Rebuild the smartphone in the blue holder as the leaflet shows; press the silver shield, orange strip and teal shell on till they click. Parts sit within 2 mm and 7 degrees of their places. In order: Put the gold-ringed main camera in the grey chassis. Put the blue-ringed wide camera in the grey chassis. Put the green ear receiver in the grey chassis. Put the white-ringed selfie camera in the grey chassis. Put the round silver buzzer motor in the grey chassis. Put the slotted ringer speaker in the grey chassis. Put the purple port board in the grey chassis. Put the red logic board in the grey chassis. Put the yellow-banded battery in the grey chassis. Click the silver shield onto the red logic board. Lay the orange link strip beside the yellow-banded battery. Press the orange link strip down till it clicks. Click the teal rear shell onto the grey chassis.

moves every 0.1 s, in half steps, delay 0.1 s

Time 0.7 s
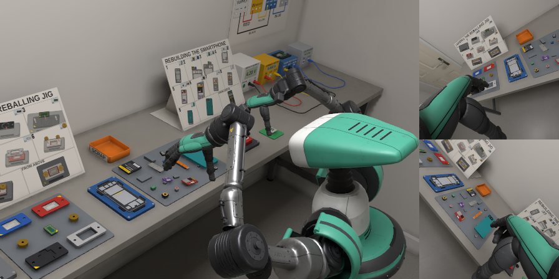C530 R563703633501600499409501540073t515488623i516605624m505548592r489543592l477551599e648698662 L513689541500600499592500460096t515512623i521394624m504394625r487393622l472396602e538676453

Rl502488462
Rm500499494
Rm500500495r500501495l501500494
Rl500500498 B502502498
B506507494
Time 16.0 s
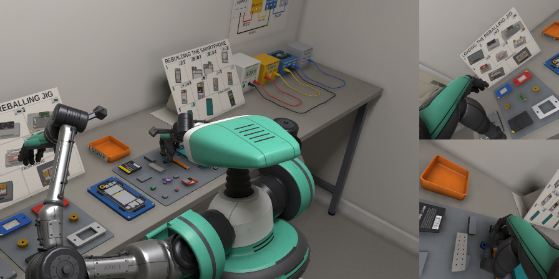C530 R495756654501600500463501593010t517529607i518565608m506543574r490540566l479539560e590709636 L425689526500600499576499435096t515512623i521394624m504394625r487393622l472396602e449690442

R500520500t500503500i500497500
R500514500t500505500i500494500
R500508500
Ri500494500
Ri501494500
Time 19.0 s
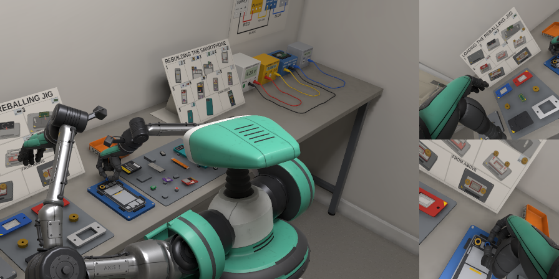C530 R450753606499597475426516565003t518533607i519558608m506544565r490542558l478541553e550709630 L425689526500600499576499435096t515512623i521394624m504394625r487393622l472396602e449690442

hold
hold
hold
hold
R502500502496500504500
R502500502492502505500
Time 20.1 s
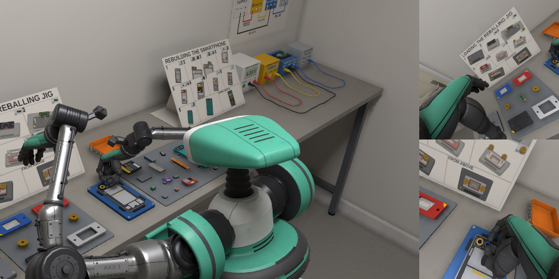C530 R450756607492593464426518564003t518533607i519558608m506544565r490542558l478541553e555713631 L425689526500600499576499435096t515512623i521394624m504394625r487393622l472396602e449690442

R500508500
hold
R500500504
R500500504
R500500504
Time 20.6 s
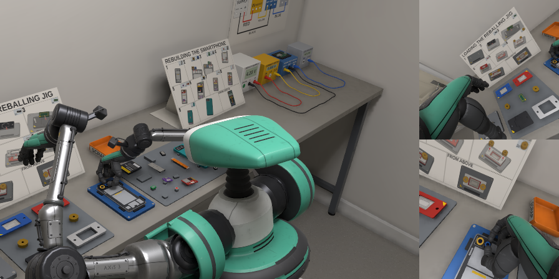C530 R450757607492593464426519564003t518533607i519558608m506544565r490542558l478541553e555714631 L425689526500600499576499435096t515512623i521394624m504394625r487393622l472396602e449690442

hold
R500502502t500502498i500497498
Rt500501499i500499499
Rt500499500i500501500
Ri500502500
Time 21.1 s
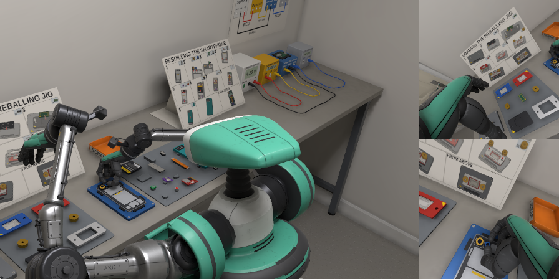C530 R450757607492593464426519564003t518533607i518557608m506544565r490542558l478541553e555714631 L425689526500600499576499435096t515512623i521394624m504394625r487393622l472396602e449690442

Rt500498500i500503501
Rt500497500i500503500
hold
Rt500499500i500503500
Rt499501500m500499503r500500502l500500502
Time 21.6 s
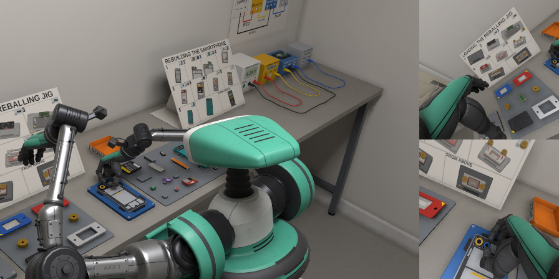C530 R450757607492593464426519564009t518529607i519561608m506544565r490542558l478541553e555714631 L425689526500600499576499435096t515512623i521394624m504394625r487393622l472396602e449690442

Ri499502500m500499505l501498503
Rl500498503
Rt500501499m500500505r500500502l501498503
Rm500500504l500499503
R500498500m500500504r500500502
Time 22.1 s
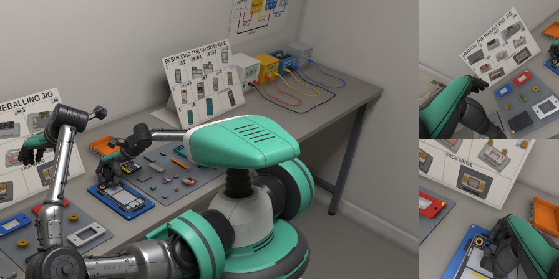C530 R450757607492593464426519564007t518531606i518563608m506543572r490541561l479539557e555714631 L425689526500600499576499435096t515512623i521394624m504394625r487393622l472396602e449690442

R502490500r500500502
R502480500i500499500r500500502l501500502
R502464500500498500500r500500502
R506452501502492500500r500500502e500474502
R518456502506478499500
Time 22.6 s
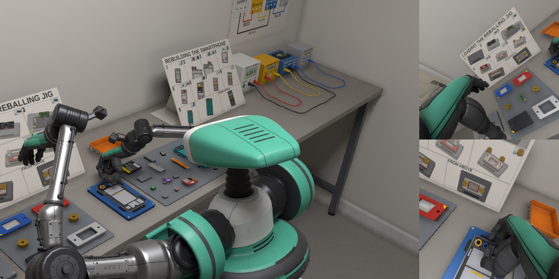C530 R450750607493593464424518563007t518531606i518563608m506543574r490541564l479539560e555711632 L425689526500600499576499435096t515512623i521394624m504394625r487393622l472396602e449690442

R530470503508462499500t500497500i500503500r500499501
R540486503512448499500i500504500r500499501
R546494502514440501500
R550498502514436503500
R552500503514436503500r500500501
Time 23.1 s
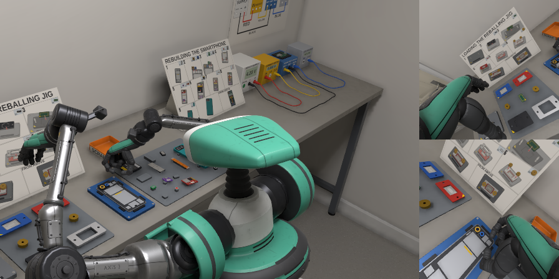C530 R461746609507597475404513524012t518528606i518566608m506543574r490540565l479539560e563711634 L425689526500600499576499435096t515512623i521394624m504394625r487393622l472396602e449690442

R552500503516436505500e541504510
R552498503513434507500e541502508
R552500505511434509500
R554500505511436511500
R554500505509436511500
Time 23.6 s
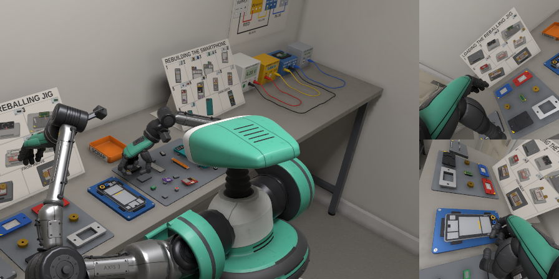C530 R475747610509599492406506467012t518528606i518567608m506543574r490540566l479539560e574713636 L425689526500600499576499435096t515512623i521394624m504394625r487393622l472396602e449690442

R554500505509436511500
R550504504507440511500
R542512504503450510500
R528522502501466506500
R514530501502482502500
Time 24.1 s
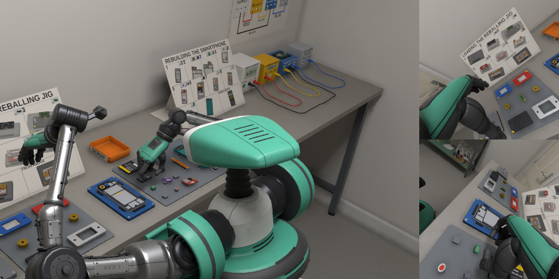C530 R487750612501600500433500426012t518528606i518567608m506543574r490540566l479539560e582717636 L425689526500600499576499435096t515512623i521394624m504394625r487393622l472396602e449690442

R504524500e506502501
R500514500500498500500
R500506500
hold
hold
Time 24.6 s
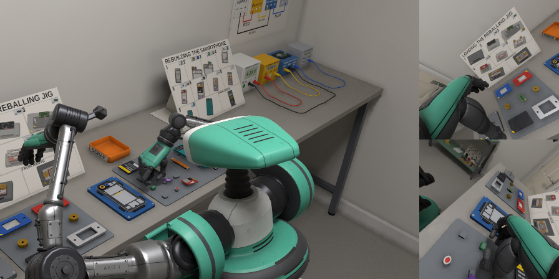C530 R487753612501600500434500425012t518528606i518567608m506543574r490540566l479539560e582717636 L425689526500600499576499435096t515512623i521394624m504394625r487393622l472396602e449690442

hold
R500500500
R500504500
R500512500
R502518500500498500500
R502520500
R500518500t500503501i500497500
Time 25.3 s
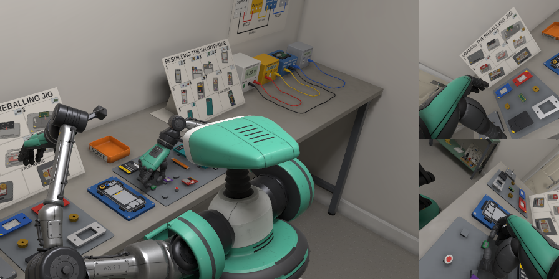C530 R487756612501600500435500424012t518528606i518567608m506543574r490540566l479539560e583719636 L425689526500600499576499435096t515512623i521394624m504394625r487393622l472396602e449690442

R500512500t500505500i500495500
R500508498i500495500
Ri501495500
Ri501495500
Rt500499500i500499499
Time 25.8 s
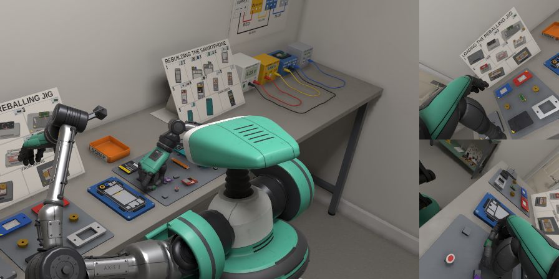C530 R487758611501600500435500424004t518532606i518561608m506543574r490540566l479539560e583719636 L425689526500600499576499435096t515512623i521394624m504394625r487393622l472396602e449690442

Rt500499499i500498498m500500499r500500499l500500499
Rt500501498i500497497m500500497r500500497l500500497
hold
R500498500t500503499i500496499m500500497r500500497
R500492500i501496499m500500497r500500497l501501497
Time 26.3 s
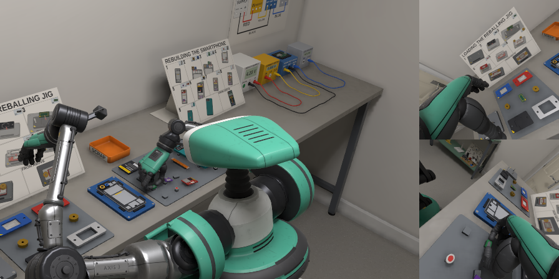C530 R487758612501600500435500424005t518532606i518560607m507543571r490540563l479539557e583719636 L425689526500600499576499435096t515512623i521394624m504394625r487393622l472396602e449690442

R500480500m500500497
R498462500500504500500m500500497r500500497
R494448499498510500500m500500497r500500497l500501498
R482452498496524502500
R472466500494538499500
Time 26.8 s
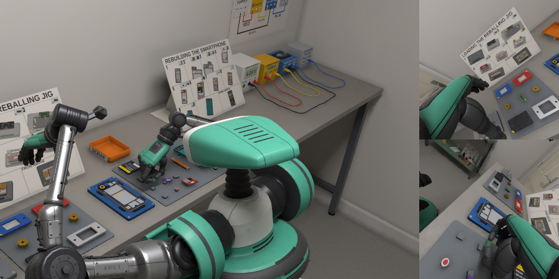C530 R485749611500600499428499430004t518532606i519560608m507543566r491540559l479540553e582717636 L425689526500600499576499435096t515512623i521394624m504394625r487393622l472396602e449690442

R460482499492552499500m500501498r499501499l500501499e496486502
R454494498490562499500e494486501
R450498498490566499500
R450500498490566497500r500501499
R450500498490566497500
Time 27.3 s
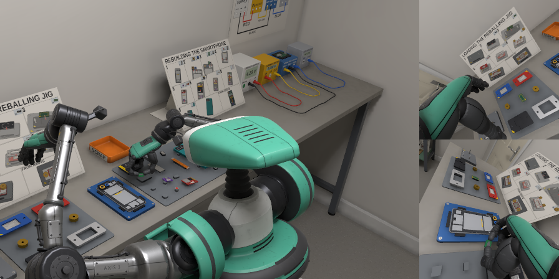C530 R473747611500600490403497478005t518532606i519560608m507544564r490541558l478541552e578714637 L425689526500600499576499435096t515512623i521394624m504394625r487393622l472396602e449690442

R450500498490566495500
R450500498491566493500
R452500500489566493500
R452500498489564491500e441482489
R452500498489562491500
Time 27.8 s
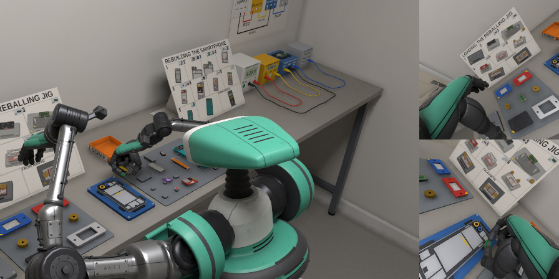C530 R460747610498598481407505536005t518532606i519560608m507544564r490542557l479541552e565711635 L425689526500600499576499435096t515512623i521394624m504394625r487393622l472396602e449690442

R458506498493556491500
R468518499493544491500
R480526500496526496500
R492532499498512498500
R498526500
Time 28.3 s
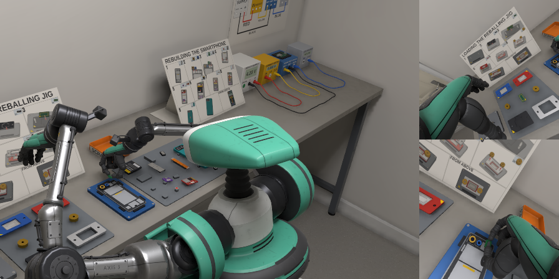C530 R453752610497597477425513564005t518532606i519560608m507544564r490542557l479541552e554711631 L425689526500600499576499435096t515512623i521394624m504394625r487393622l472396602e449690442

R500516498
hold
hold
hold
R502502500502502500500
R500504500502502498500
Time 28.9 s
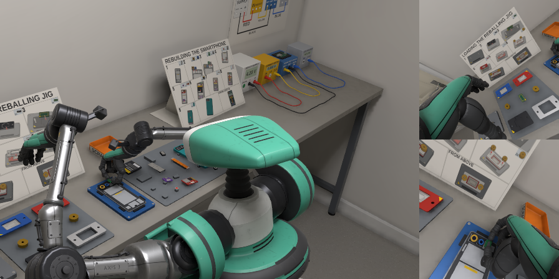C530 R453754609497597477425513565005t518532606i519560608m507544564r490542557l479541552e554712631 L425689526500600499576499435096t515512623i521394624m504394625r487393622l472396602e449690442

R500508500502500498500
R500512500502500498500
R502512500
R500508500
R500504500
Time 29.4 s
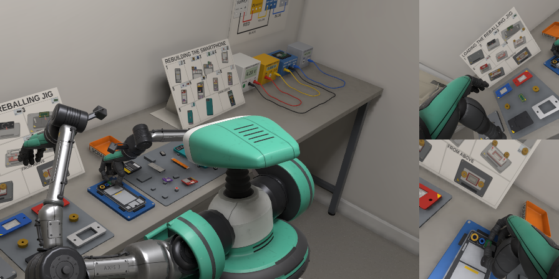C530 R453757610498598478426513566005t518532606i519560608m507544564r490542557l479541552e553713631 L425689526500600499576499435096t515512623i521394624m504394625r487393622l472396602e449690442

R500502502
R502500504
R502500504
R500500502
Rt500502499i500497499
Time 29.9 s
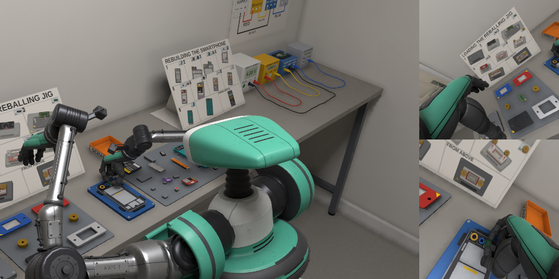C530 R453757610498598478426513565005t518532607i519560608m507544564r490542557l479541552e554713631 L425689526500600499576499435096t515512623i521394624m504394625r487393622l472396602e449690442

Rt500501500i500499500
Rt500499500i500501500
R500500500i500502500
Rt500498500i500503500
Rt500497500i500503500
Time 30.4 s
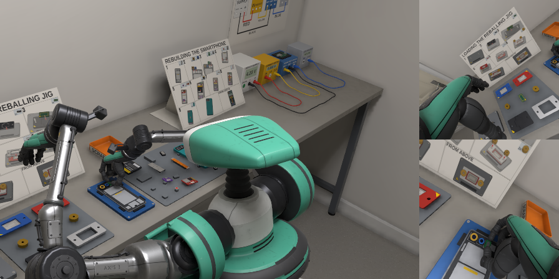C530 R453757610498598479426513566006t518531607i518561608m507544564r490542557l479541552e554713631 L425689526500600499576499435096t515512623i521394624m504394625r487393622l472396602e449690442

Rt500498500
hold
hold
Rt500501500
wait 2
R500490500
R502478500
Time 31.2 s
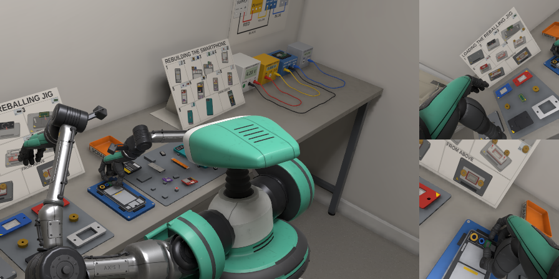C530 R453756610498598478426513566009t518530607i519563608m507544564r490542557l479541552e554713631 L425689526500600499576499435096t515512623i521394624m504394625r487393622l472396602e449690442

R506458503500498500500i500501500m500499503r500500502l500499502e508478505
R516446505502494500500i499501500m500500506l500500503e515472507
R539448517504482500500t499500500m500499507r500499506l500498505e541478516
R566460530504470500500m500500506l500499503
R585478540504462500500m500500504r500500503
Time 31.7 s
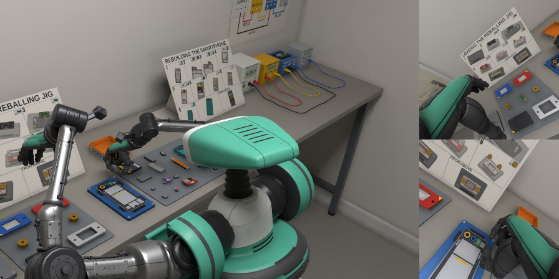C530 R460746614500598480418511556009t518530607i518564608m507543572r490541563l478540557e562708634 L425689526500600499576499435096t515512623i521394624m504394625r487393622l472396602e449691442

R595490544506456501500r500500502l500500502
R598498547508454501500r500500502
R600500545508454501500
R600500545506454501500l501500501e605498493
R600500545506454501500r500499501
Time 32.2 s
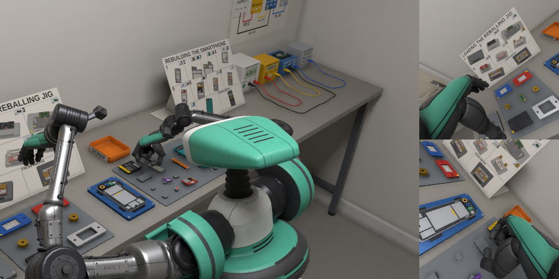C530 R489744627505599489401507515009t517530607i518564608m507544574r490541565l478540559e591710636 L425689526500600499576499435096t515512623i521394624m504394625r487393622l472396602e449690442

R600500545506454503500m500500501
R600502547506454503500
R598500547504454502500
R600500547504454502500
R600500547504454504500
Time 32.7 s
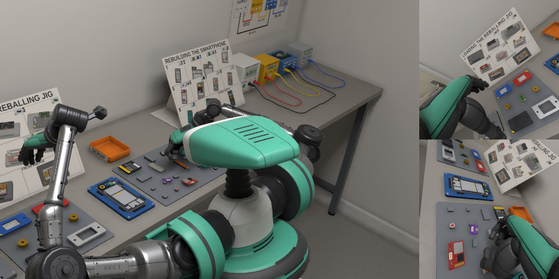C530 R516744640504600496403503474009t517530607i518564608m507543574r490540566l479540559e613709630 L425689526500600499576499435096t515512623i521394624m504394625r487393622l472396602e449690442

R600500547504456504500
R598502545504456504500
R593504542502458504500
R573516534500466502500
R548528524500478502500
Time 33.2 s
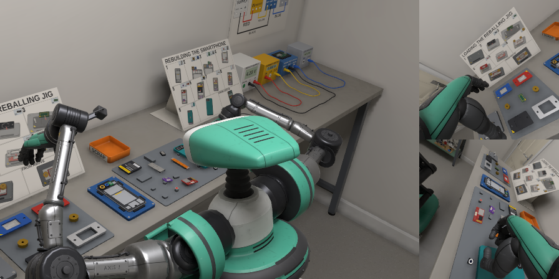C530 R537745650500600499417500444009t517530607i518564608m507543574r490540566l479540559e624707623 L425689526500600499576499435096t515512623i521394624m504394625r487393622l472396602e449690442

R523536512500488500500
R510536505
R502528500
R500518500
hold
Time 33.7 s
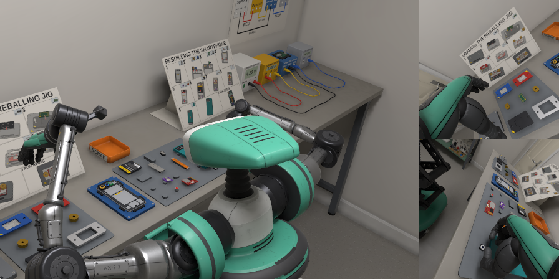C530 R540754651500600499420500440009t517530607i518564608m507543574r490540566l479540559e625708623 L425689526500600499576499435096t515512623i521394624m504394625r487393622l472396602e449690442

hold
hold
R502502502
R502504504500498500500
R502512502
R500518500
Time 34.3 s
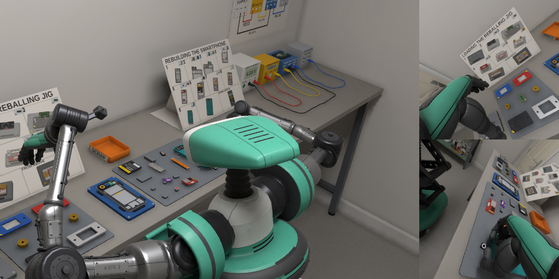C530 R540755652500600499421500439009t517530607i518564608m507543574r490540566l479540559e625708623 L425689526500600499576499435096t515512623i521394624m504394625r487393622l472396602e449690442

R500522500
R500522500t500503499i500497500
R500516500t500505499i500495500
R500508500t500505500i501495500
Rt500503500i501495500
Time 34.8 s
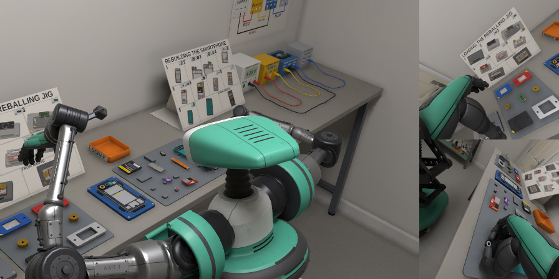C530 R540760652500600499421500439003t517534606i518560608m507543574r490540566l479540559e625708623 L425689526500600499576499435096t515512623i521394624m504394625r487393622l472396602e449690442

Ri501495500
Rt500501500i500495500
Rt500498499i500499499
Rt500501498i500498498m500500497r500501498l500500498
Rt501502498r500500497
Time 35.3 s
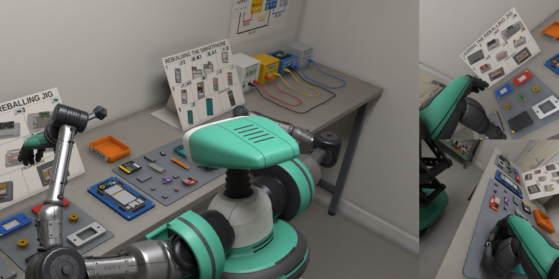C530 R540760652500600499421500439002t517533606i519557608m507544574r490540566l479540559e625708623 L425689526500600499576499435096t515512623i521394624m504394625r487393622l472396602e449690442

Rt501504499i501496499m500500497l500500497
R502492500m500500497r500500497
R500480498t500503499i501496498m500500497r500500497l501501498
R496460498500502500500t500504498i500495497m500500497r500500497l501501498
R487444493500506500500m500500497r500500497l500501498
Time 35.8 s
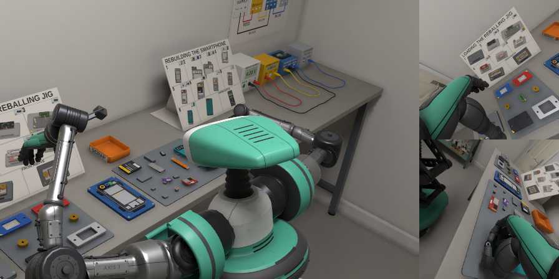C530 R540754652500600500420500440001t518534606i518557608m507544568r490540561l479541555e625708623 L425689526500600499576499435096t515512623i521394624m504394625r487393622l472396602e449690442

R463440483498516500500
R440448473494528499500i501496498m500500497r500501498l500500498
R419468463492538499500
R407486458492544499500
R402496455490546499500m500501499r499501499l500501499e462502525
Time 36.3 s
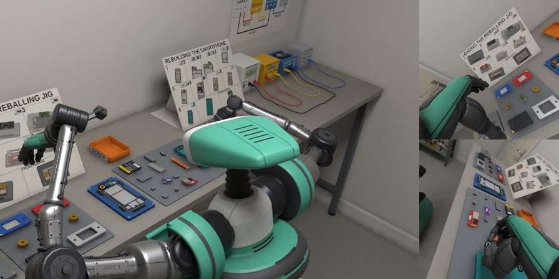C530 R521745643501600494406499467001t518534606i519557608m507544565r490541558l479541553e620709626 L425689526500600499576499435096t515512623i521394624m504394625r487393622l472396602e449690442

R402498455490546499500
R402498455492546497500
R402502455492546495500
R400500455492546495500
R402500455492546495500
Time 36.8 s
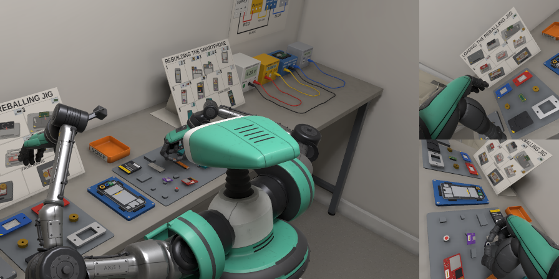C530 R494745631501599485400502508002t518534606i519557608m507545564r490542557l478542552e603710634 L425689526500600499576499435096t515512623i521394624m504394625r487393622l472396602e449690442

R402500455492546495500
R402500455493546493500
R402500455493546493500e389490508
R402502455493546491500
R403502457493544491500
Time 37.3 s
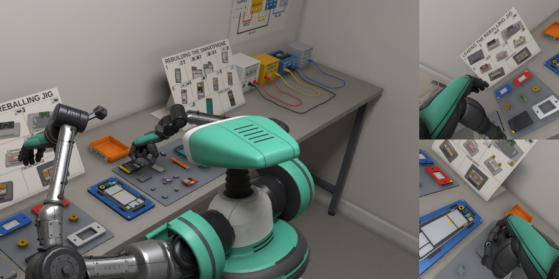C530 R468745618501597478412511547002t518534606i519557608m507545564r490542557l478542552e575709637 L425689526500600499576499435096t515512623i521394624m504394625r487393622l472396602e449690442

R409504458493542491500
R433516468495532494500
R456526480496522496500
R479534492
R494536497500504500500e494508497
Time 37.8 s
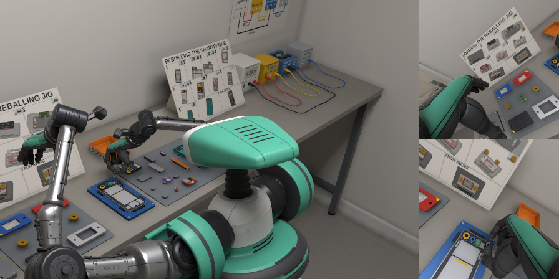C530 R455749612500597474425517564002t518534606i519557608m507545564r490542557l478542552e556710632 L425689526500600499576499435096t515512623i521394624m504394625r487393622l472396602e449690442

R500528498
R500516500
hold
hold
hold
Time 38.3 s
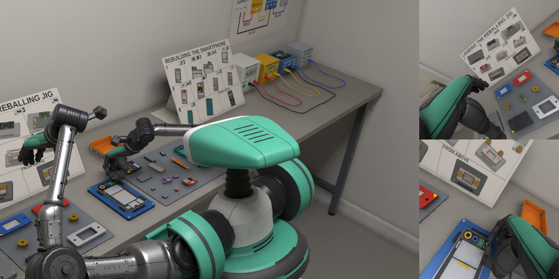C530 R455754612500597474425517564002t518534606i519557608m507545564r490542557l478542552e556711632 L425689526500600499576499435096t515512623i521394624m504394625r487393622l472396602e449690442

hold
hold
hold
R502498498
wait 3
R500502502498500502500
R500504502496500502500
R500508502496500502500
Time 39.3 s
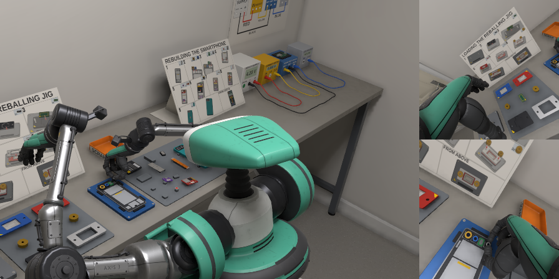C530 R455754612499596473425517564002t518534606i519557608m507545564r490542557l478542552e557711632 L425689526500600499576499435096t515512623i521394624m504394625r487393622l472396602e449690442

R500512500
R500512500
R500508500
R500504502
R500502504
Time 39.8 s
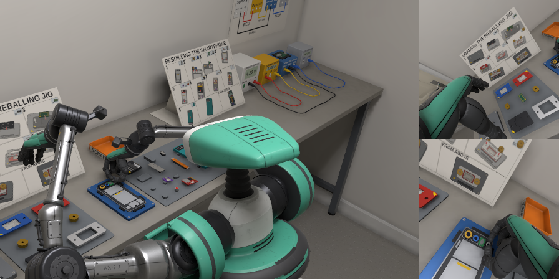C530 R455757612499596472425518564002t518534606i519557608m507545564r490542557l478542552e557712632 L425689526500600499576499435096t515512623i521394624m504394625r487393622l472396602e449690442

hold
R500500502
hold
Rt500503498i500497498
Rt500501500i500499500
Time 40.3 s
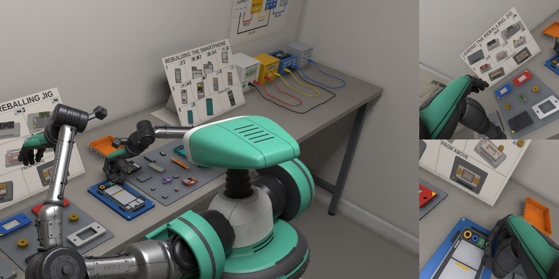C530 R455757613499596472425518564002t518534607i519556608m507545564r490542557l478542552e557713632 L425689526500600499576499435096t515512623i521394624m504394625r487393622l472396602e449690442

Rt500499500i500501500
Ri500502500
Rt500498500i500503500
Rt500497500i500503500
Rt500498500i500504500m500500502r500500501l500499501
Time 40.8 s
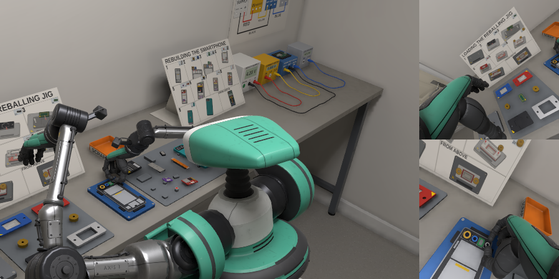C530 R455757613499596472425518564005t518532607i519559608m507545564r490542557l478542552e557713632 L425689526500600499576499435096t515512623i521394624m504394625r487393622l472396602e449690442

Rt500501500m500499505r500498503l500498504
Ri499502500m500500506r500499506l500499503
Rm499500506l500500503
Rm499500505r500500504l500500503
Rl501500502
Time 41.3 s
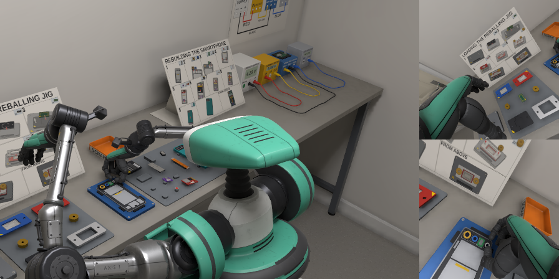C530 R455757613499596472425518564006t518532607i518562608m506544572r490540563l478540556e557713632 L425689526500600499576499435096t515512623i521394624m504394625r487393622l472396602e449690442

Rr500500502
Rl501500501
R502492500
R502482500
R504466498i500499500l500499501
R512456499502500500500
